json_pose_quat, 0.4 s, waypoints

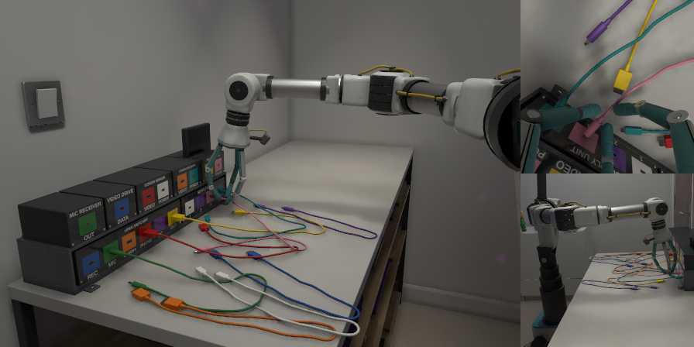R 701 -418 50, 20 0 -98, -7 100 -2, 19, tips 0 -16 200, 14 8 200, -14 8 200. Base. Camera 199 549 393, 37 -89 -25, -93 -38 -1
{"arm": {"position": [0.701, -0.418, 0.050], "rotation": [0.101, -0.034, 0.994, -0.005], "gripper": 0.019, "thumb": [0.000, -0.016, 0.200], "index": [0.014, 0.008, 0.200], "middle": [-0.014, 0.008, 0.200]}, "base": [0.000, 0.000, 0.000]}

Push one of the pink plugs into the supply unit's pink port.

{"arm": {"position": [0.706, -0.419, 0.041], "rotation": [0.141, -0.099, 0.985, -0.023], "gripper": 0.018, "middle": [-0.013, 0.008, 0.200]}}
